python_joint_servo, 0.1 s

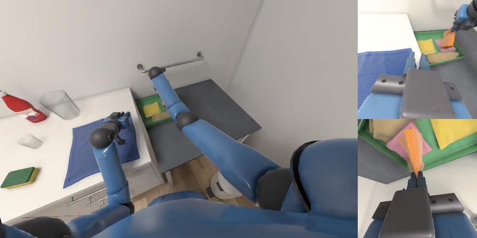R joints -20 60 48 -19 -86 -151, 782 -35 941, 43 -19 -88, 21 97 -10, 6. L joints 2 4 139 9 -81 -6, 557 197 999, 88 -13 -47, -14 -99 0, 16. Torso joints 569. Base. Head -10 52. Camera 104 -13 1488, 60 -11 -79, -17 -98 0
right.servo_j([-0.351, 1.040, 0.829, -0.329, -1.506, -2.643])
right.gripper.move(0.006)
left.servo_j([0.033, 0.065, 2.427, 0.158, -1.415, -0.107])
left.gripper.move(0.016)
torso.move(0.569)
base.move(0.000, 0.000, 0.000)
head.move(-0.176, 0.909)

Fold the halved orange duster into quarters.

right.servo_j([-0.337, 1.070, 0.826, -0.307, -1.580, -2.569])
right.gripper.move(0.007)
